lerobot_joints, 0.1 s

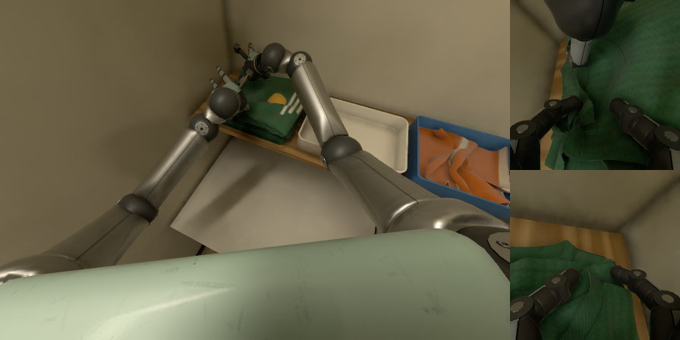R joints 54 6 -21 66 -45 -48 94, 836 -35 1237, 72 39 -58, 69 -52 50, 31, tips 0 -25 145, 23 103 129, 0 24 147, -23 99 132. L joints 38 12 -44 105 -2 -76 92, 692 -9 1238, 84 -16 -53, -47 -70 -54, 30, tips 0 24 145, 23 -103 129, 0 -23 146, -23 -99 132. Torso joints 942. Base. Head -6 59. Camera 125 -8 1652, 51 -6 -86, -11 -99 0
{"right_j1.pos": 53.7, "right_j2.pos": 6.2, "right_j3.pos": -20.7, "right_j4.pos": 66.2, "right_j5.pos": -44.5, "right_j6.pos": -48.3, "right_j7.pos": 94.2, "right_grip.pos": 25, "right_thumb_x.pos": 0.0, "right_thumb_y.pos": -25.1, "right_thumb_z.pos": 144.5, "right_index_x.pos": 23.0, "right_index_y.pos": 102.6, "right_index_z.pos": 128.8, "right_middle_x.pos": 0.0, "right_middle_y.pos": 23.5, "right_middle_z.pos": 146.8, "right_ring_x.pos": -23.0, "right_ring_y.pos": 98.9, "right_ring_z.pos": 132.5, "left_j1.pos": 37.9, "left_j2.pos": 11.7, "left_j3.pos": -44.2, "left_j4.pos": 105.0, "left_j5.pos": -1.6, "left_j6.pos": -76.1, "left_j7.pos": 91.5, "left_grip.pos": 23, "left_thumb_x.pos": 0.0, "left_thumb_y.pos": 24.3, "left_thumb_z.pos": 145.0, "left_index_x.pos": 23.0, "left_index_y.pos": -103.0, "left_index_z.pos": 128.7, "left_middle_x.pos": 0.0, "left_middle_y.pos": -22.9, "left_middle_z.pos": 146.5, "left_ring_x.pos": -23.0, "left_ring_y.pos": -99.0, "left_ring_z.pos": 132.4, "t1.pos": 941.5, "forward.pos": 0.0, "left.pos": 0.0, "turn_left.pos": 0.0, "pan.pos": -6.3, "tilt.pos": 58.8}

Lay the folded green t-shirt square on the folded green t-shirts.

{"right_j1.pos": 53.9, "right_j2.pos": 6.2, "right_j3.pos": -20.9, "right_j4.pos": 65.3, "right_j5.pos": -43.9, "right_j6.pos": -47.6, "right_j7.pos": 93.6, "right_grip.pos": 25, "right_thumb_x.pos": 0.0, "right_thumb_y.pos": -25.5, "right_thumb_z.pos": 144.6, "right_index_x.pos": 23.0, "right_index_y.pos": 102.7, "right_index_z.pos": 128.7, "right_middle_x.pos": 0.0, "right_middle_y.pos": 23.5, "right_middle_z.pos": 146.6, "right_ring_x.pos": -23.0, "right_ring_y.pos": 103.0, "right_ring_z.pos": 128.6, "left_j1.pos": 37.4, "left_j2.pos": 11.8, "left_j3.pos": -43.0, "left_j4.pos": 104.5, "left_j5.pos": -2.8, "left_j6.pos": -75.1, "left_j7.pos": 91.6, "left_grip.pos": 24, "left_thumb_x.pos": 0.0, "left_thumb_y.pos": 24.4, "left_thumb_z.pos": 144.2, "left_index_x.pos": 23.0, "left_index_y.pos": -103.2, "left_index_z.pos": 128.5, "left_middle_x.pos": 0.0, "left_middle_y.pos": -23.4, "left_middle_z.pos": 147.1, "left_ring_x.pos": -23.0, "left_ring_y.pos": -102.7, "left_ring_z.pos": 128.8, "t1.pos": 940.1, "forward.pos": 0.1, "left.pos": 0.0, "turn_left.pos": 0.0, "pan.pos": -6.3, "tilt.pos": 58.8}
